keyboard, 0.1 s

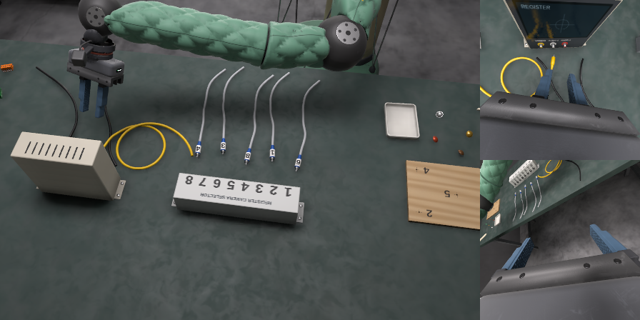R -206 689 1190, 4 61 -79, -94 29 18, 110. L -349 791 615, -25 81 -53, -91 0 42, 31. Camera 901, -2 86 52, 100 3 0

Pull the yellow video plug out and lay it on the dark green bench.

esc
